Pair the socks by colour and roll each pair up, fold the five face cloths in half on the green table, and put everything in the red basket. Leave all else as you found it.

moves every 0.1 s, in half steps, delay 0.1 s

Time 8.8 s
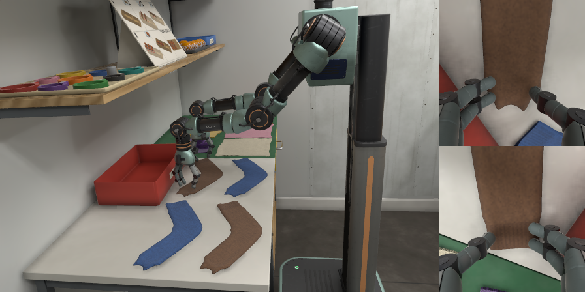C518 R470645652500600500406500467043t500469646i512530647m488530647e548572644 L458644576500600500580500439043t500531645i512471647m488471647e533571551

R498514498 L500514498498500500500
R500512498 L502514498
R500510498 L502512500500500502500
R502506498 L502508498
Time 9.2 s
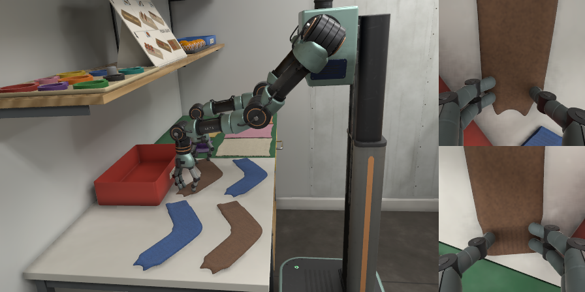C518 R469648652500600500406500467043t500469646i512530647m488530647e546571644 L458648576500600499580499439043t500531645i512471647m488471647e531569551

R504506499 Lm500498500
L504506499i500498500
Rt500499500
hold
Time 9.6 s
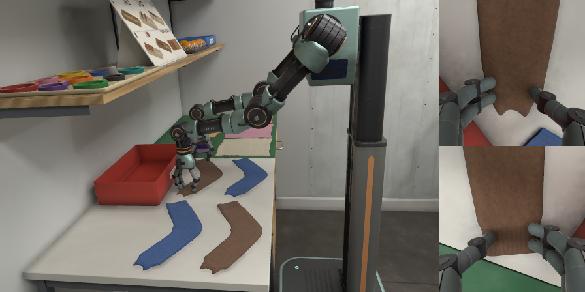C518 R469648652499600500406500467043t500469646i512529646m488529646e546570644 L458648576499600500580501439043t500531645i512471646m488471647e531569550

hold
Rt500505500i500496500m500496500 Lt500495500i500504500m500504500
Lm500505500
R504504499i500496500m500496500
Rt500505500i500496500m500496500 Lt500496500i500504500m500505500
Rt500505500i500496500m500496500 Lt500496500m500505500
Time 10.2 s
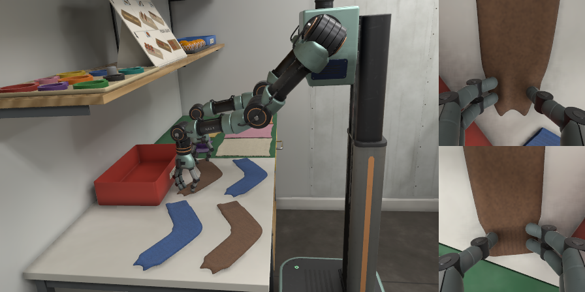C518 R469648652500600500406500467035t500473645i512526646m488526646e546570644 L458649576499600500580501439036t500527645i512474646m488474646e531569551

Ri500496500m500496500 L504504499t500496500i500504500
R504506499t500505500i500496500m500496500 Lt500496500m500504500
Rt500504500i500496500m500496500 Lt500496500i500503500m500504500
Rt500504501i500496501 Lt500496501i500503501m500504501
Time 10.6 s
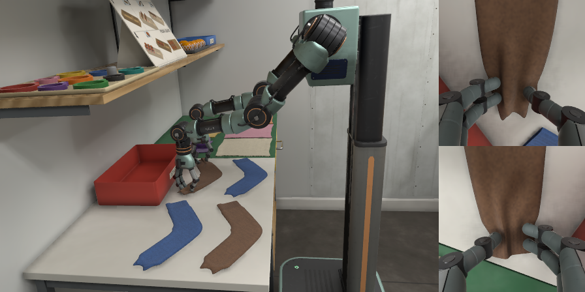C518 R469648652500600500406500467026t500479645i512521646m488521646e546570644 L458649576499600500580501439027t500523645i512477646m488479646e531569551

R504504499t500504501i500496501m500497501 Lt500496501i500503501m500504501
Rt500504501i500496501m500497501 L504506499t500496500i500504500m500504500
Rt500505500i500495500m500496501 Lt500495500i500505500m500506500
Rt500506500i500495500m500495500 L504506499t500495500i500505500m500506500
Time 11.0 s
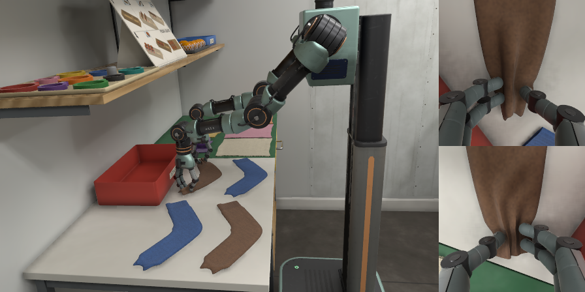C518 R469648652500600500406500467017t500483646i512517647m488518647e546570644 L458648576499600500580501439018t500518645i512481646m488484647e531569551

Rt500506500i500495500m500495500 Lt500496500m500505500
Rt500505500i500495500m500495500 Lt500496500i500504500m500505500
Rt500505500i500495500m500495500 Lt500496500i500504500m500505500
Rt500505500i500495500m500495500 Lt500496500m500505500
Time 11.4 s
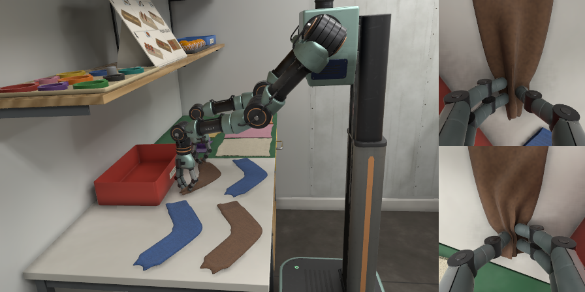C518 R469648652500600500406500467005t500490646i512511647m488512647e546570644 L458649576499600500580501439007t500512645i512486646m488490646e531569551

Rt500505500i500495500m500495500 Lt500496500i500504500m500505500
Rt500501500i500494500m500495500 Lt500496500m500505500
Ri500494499m500494499 Lt500496500i500504500m500505500
R504506501i500493499m500493499 Lt500501500m500506500
Ri500498499 Li500504500m500501499
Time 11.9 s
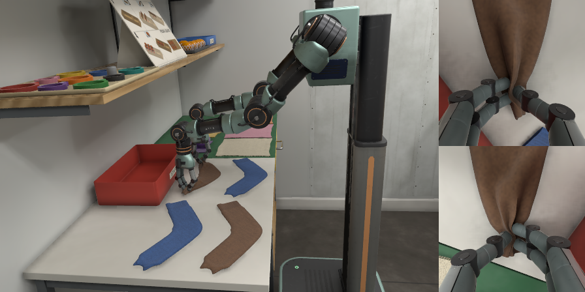C518 R469648652499600500406500467000t500491647i512508648m488509647e546570644 L458648576499600500580501439000t500509646i512490646m488494647e531569551

Rm500493499 Lt500500499i500505500
Rt500503499i500497499m500498499 Li500505500
Rt500513494i500489496m500491496 Li500505500
Rt500522488i500482491m500484491 Lt500499500i500505500
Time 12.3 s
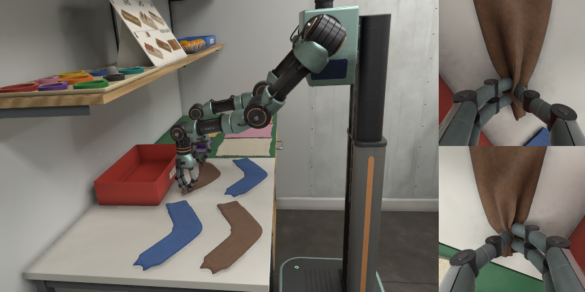C518 R468648652500600500406500467000t500490647i512507647m488506648e546570644 L458648576499600500580501439000t500511645i512493647m488494647e531569551

R506504499t500528483i500478488m500478488 Lt500491496i500506497m500507497
R506504499 Lt500481491i500513493m500515493
Lt500474485i500519489m500521489
R504504499
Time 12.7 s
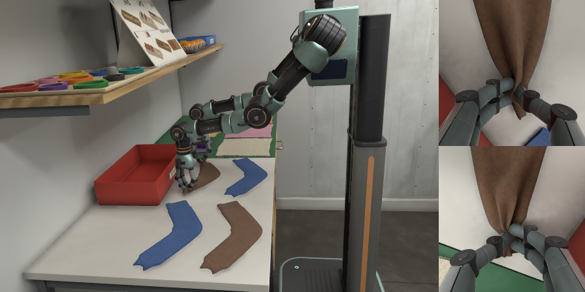C518 R469648652500600500406500467000t500492646i512505646m488505647e546571644 L458648576499600500580501440000t500511645i512495646m488495646e531569551

R504506501 L504504499m500519490
hold
hold
L504506499
hold
hold
R504504499
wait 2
R504506501
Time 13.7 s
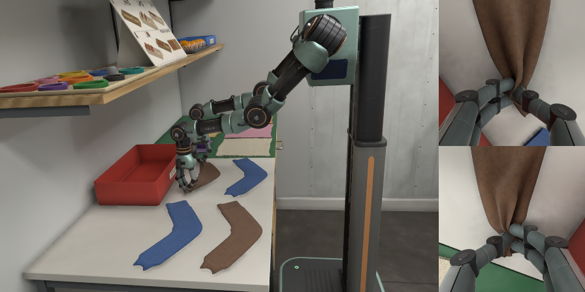C518 R469648652500600500406500467000t500492645i512505646m488505647e546570644 L458649576499600500580501440000t500509645i512495646m488496646e531569551

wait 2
R504500499500500502500 L504498499
R506492499 L504490499500500500500
R506476499501500504500 L506474499501500504500
R510460500501500508500 L508460499501500506500
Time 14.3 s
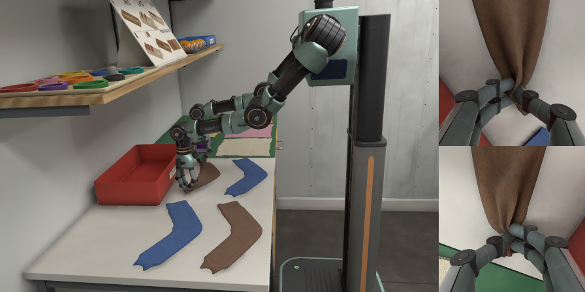C518 R469648652499600500406499467000t500492645i512505646m488505647e547572644 L458648576499600500580500440000t500509645i512495646m488496646e532570551

R514446499502500511500 L511466498501500506500
R517444497503498509500 L507482497
R511464498501498506500
R504488499500500502500
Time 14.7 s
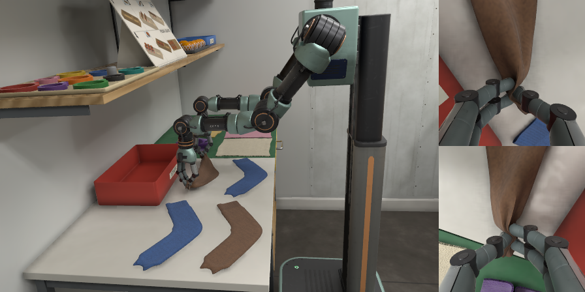C518 R471639652493600501406494467000t500492645i512505646m488505647e555577641 L459642576495600501580504440000t500509645i512495646m488496646e537574551

hold
R500498500
hold
hold
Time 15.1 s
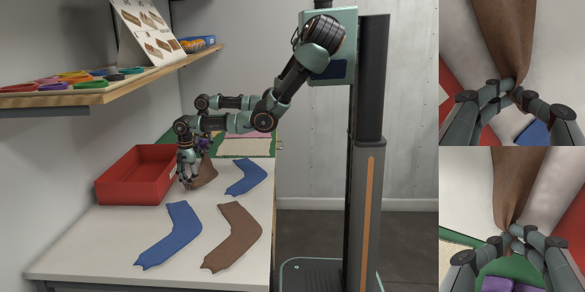C518 R471637652492600501406493467000t500492645i512505646m488505647e556578641 L459642576496600501580504440000t500509645i512495646m488496646e537573551

hold
R502494500 L504492499502502500500
R504486501498500502500 L506484499506502501500
R508474499493498505500 L509470495514502502500
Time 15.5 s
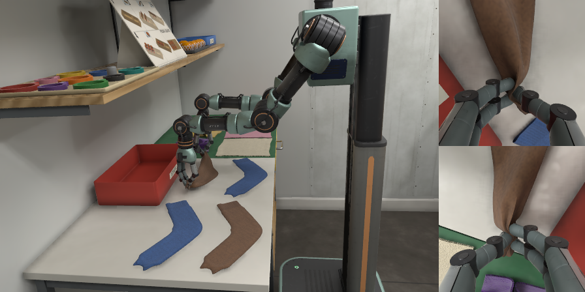C518 R471636652492600501406493467000t500492645i512505646m488505647e556578641 L459642576495600501579504439000t500509645i512495646m488496646e537574551

R514466499491498506500 L513458494520502504500
R516456499488498508500 L518444493524502504500
R517450497486498510500 L519440495528504505500
R516448499484498509500 L519438493530504503500
